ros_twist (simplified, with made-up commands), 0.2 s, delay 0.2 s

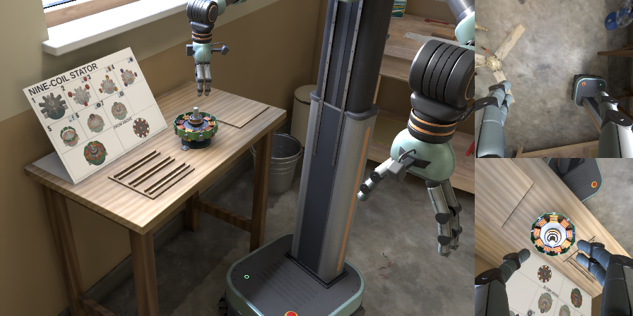R 211 -315 209, 1 -4 -100, 46 89 -3, 72, tips 0 -46 145, 12 43 145, -12 43 146. L 465 546 376, 0 0 -100, 0 -100 0, 126, tips 0 75 145, 12 -74 147, -12 -74 147. Base. Camera 1031 795 835, -56 -63 -54, -76 65 4

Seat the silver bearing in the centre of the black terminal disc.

right_twist: {linear: {x: -0.017, y: 0.027, z: 0.005}, angular: {x: 0.00, y: 0.00, z: 0.00}}
right_gripper: {position: 0.075}
right_thumb: {thumb_x: 0.000, thumb_y: 0.000, thumb_z: 0.000}
right_index: {index_x: 0.000, index_y: 0.000, index_z: 0.000}
right_middle: {middle_x: 0.000, middle_y: 0.000, middle_z: 0.000}
left_twist: {linear: {x: -0.003, y: 0.007, z: -0.003}, angular: {x: 0.00, y: 0.00, z: 0.00}}
left_gripper: {position: 0.126}
left_thumb: {thumb_x: 0.000, thumb_y: 0.000, thumb_z: 0.000}
left_index: {index_x: 0.000, index_y: 0.000, index_z: 0.000}
left_middle: {middle_x: 0.000, middle_y: 0.000, middle_z: 0.000}
cmd_vel: {linear: {x: 0.000, y: 0.000}, angular: {z: 0.00}}
